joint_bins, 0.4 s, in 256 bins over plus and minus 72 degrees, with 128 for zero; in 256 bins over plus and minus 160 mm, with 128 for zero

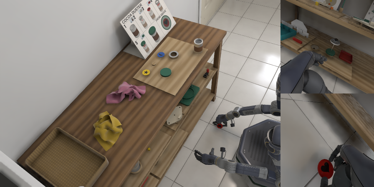R joints 76 7 -82 53 27 -19 -26, 433 -201 28, 0 0 -100, 98 19 0, 27, tips 17 19 107, 16 76 108, 6 45 65, -10 42 58, -22 41 52. L joints -38 -21 50 106 56 -40 21, 460 215 340, 40 -71 -57, -87 -49 0, 96, tips 15 12 123, 21 -106 124, 4 -106 125, -13 -107 122, -28 -104 102. Torso joints 72. Base. Camera 290 1043 2053, 36 -52 -77, -90 -41 -15

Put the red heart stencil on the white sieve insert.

156 111 130 139 124 114 100 33 128 128 128 128 128 128 128 128 128 128 128 128 128 128 128 128 128 128 128 128 128 128 255 128 128 128 128 128 128 128 128 128 128 128 128 128 128 128 128 128 128 128
